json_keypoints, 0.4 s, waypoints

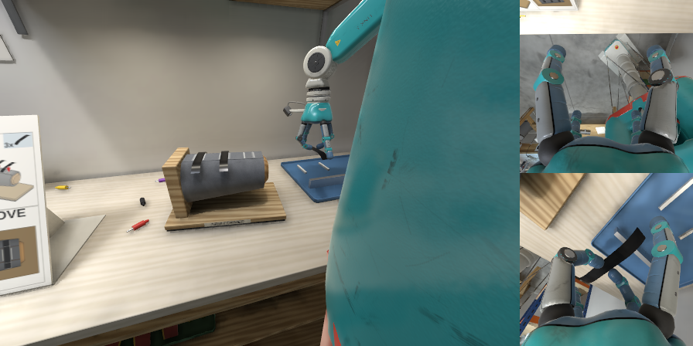R 238 -585 1004, -8 8 -99, -74 -68 1, 13, tips 0 -14 111, 75 0 122, 0 13 111, -81 0 120. L 351 -49 1260, 0 0 -100, 0 -100 0, 126, tips 0 73 123, 73 0 123, 0 -73 123, -73 0 123. Base. Head -59 27. Camera 122 -79 1179, 45 -77 -45, -86 -51 0
{"right": {"points": [247.7, -594.5, 1123.0, 250.1, -574.1, 1003.6, 225.5, -596.7, 1003.9], "thumb": [0.0, -13.7, 111.3], "index": [75.5, 0.0, 121.5], "middle": [0.0, 13.1, 111.1], "ring": [-80.7, 0.0, 120.2]}, "left": {"points": [350.6, -48.9, 1380.0, 350.5, -122.2, 1260.2, 350.5, 23.9, 1259.9], "thumb": [0.0, 72.7, 123.1], "index": [72.8, 0.0, 123.1], "middle": [0.0, -72.8, 123.1], "ring": [-72.8, 0.0, 123.1]}, "base": [0.0, 0.0, 0.000], "head": [-1.038, 0.471]}

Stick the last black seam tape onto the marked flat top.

{"right": {"points": [331.2, -474.6, 1161.8, 336.1, -465.0, 1041.9, 320.5, -477.6, 1041.9], "thumb": [0.0, -6.2, 105.8], "index": [76.4, 0.0, 121.3], "middle": [0.0, 3.6, 104.5], "ring": [-84.6, 0.0, 117.5]}, "left": {"points": [350.9, -49.0, 1379.9, 350.7, -122.3, 1260.1, 350.7, 23.8, 1259.8]}, "base": [-0.3, -0.1, 0.000]}
